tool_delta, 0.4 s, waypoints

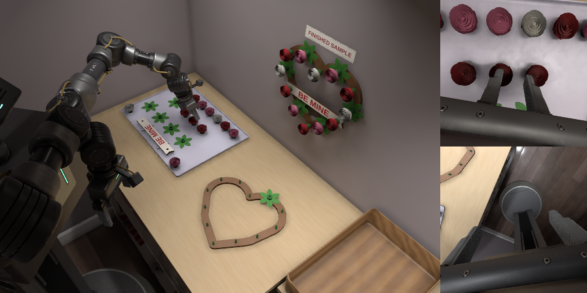R -272 771 548, 0 100 0, -22 0 -98, 110. L -132 1113 1256, 26 96 13, 44 0 -90, 35. Base. Camera 1190, -1 72 69, 100 2 0

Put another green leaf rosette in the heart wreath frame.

R500500500500500500500 L470333494507505479500 B500500500
